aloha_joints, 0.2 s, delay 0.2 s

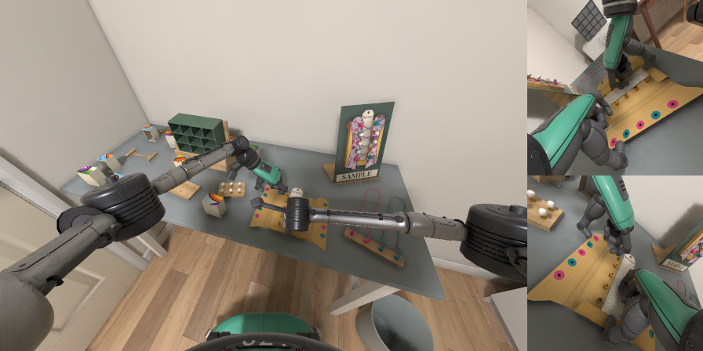R joints 62 40 -91 116 25 -86 101, 413 -86 3, -7 3 -100, 95 -32 -8, 32, tips 15 14 108, 16 79 108, 6 43 74, -10 40 66, -21 39 59. L joints 68 9 -74 45 107 -69 -87, 532 -29 14, 1 -10 -100, 30 95 -9, 33, tips 16 -13 109, 16 -79 109, 7 -44 74, -10 -41 65, -22 -39 59. Torso joints 282. Base. Head 0 41. Camera 117 0 538, 69 0 -72, 0 -100 0
[1.184, 0.165, -1.297, 0.778, 1.860, -1.197, -1.516, 0.35, 0.016, -0.013, 0.109, 0.016, -0.079, 0.109, 0.007, -0.044, 0.074, -0.010, -0.041, 0.065, -0.022, -0.039, 0.059, 1.081, 0.692, -1.596, 2.017, 0.433, -1.506, 1.762, 0.33, 0.015, 0.014, 0.108, 0.016, 0.079, 0.108, 0.006, 0.043, 0.074, -0.010, 0.040, 0.066, -0.021, 0.039, 0.059, 0.282, 0.000, 0.000, 0.000, 0.000, 0.720]

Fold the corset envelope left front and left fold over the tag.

[1.222, 0.169, -1.332, 0.835, 1.902, -1.182, -1.455, 0.31, 0.017, -0.017, 0.107, 0.015, -0.079, 0.109, 0.007, -0.044, 0.074, -0.010, -0.041, 0.065, -0.022, -0.039, 0.059, 1.066, 0.679, -1.608, 1.979, 0.443, -1.476, 1.750, 0.38, 0.017, 0.014, 0.109, 0.015, 0.088, 0.114, 0.006, 0.043, 0.074, -0.010, 0.040, 0.066, -0.022, 0.039, 0.059, 0.281, 0.000, 0.000, 0.000, -0.001, 0.719]
